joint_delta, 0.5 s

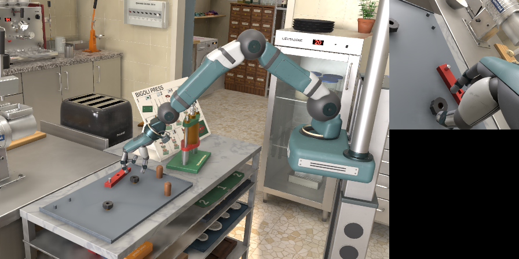R joints -22 48 90 4 0, 660 259 58, 0 0 -100, 93 38 0, 24, tips 15 20 125, 16 74 125, 6 43 74. Torso joints 708. Base. Camera 110 1444 670, 26 -91 -33, -95 -29 6

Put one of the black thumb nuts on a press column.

R500534493473500499t500501500i500500500m500500500
